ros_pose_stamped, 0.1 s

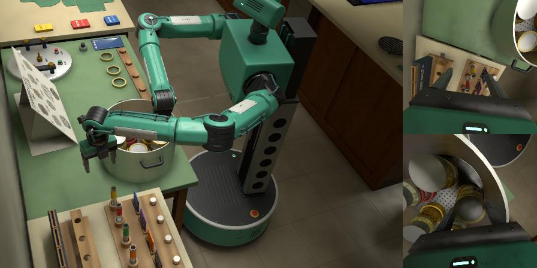R 456 181 141, 0 0 -100, -90 43 0, 72. L 703 394 265, 0 -1 -100, -94 -33 1, 82. Base. Camera 698 1337 1392, -24 -66 -71, -97 22 12
right_pose: {position: {x: 0.4561, y: 0.1810, z: 0.1413}, orientation: {x: 0.535, y: -0.845, z: -0.001, w: 0.002}}
right_gripper: {position: 0.0722}
left_pose: {position: {x: 0.7025, y: 0.3942, z: 0.2651}, orientation: {x: 0.815, y: -0.579, z: 0.000, w: 0.004}}
left_gripper: {position: 0.0816}
base: {forward: 0.0000, left: 0.0000, turn_left: 0.000}

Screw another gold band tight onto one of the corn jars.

right_pose: {position: {x: 0.4553, y: 0.1805, z: 0.1403}, orientation: {x: 0.528, y: -0.849, z: 0.001, w: -0.002}}
right_gripper: {position: 0.0624}
left_pose: {position: {x: 0.7024, y: 0.3940, z: 0.2653}, orientation: {x: 0.815, y: -0.579, z: 0.000, w: 0.003}}
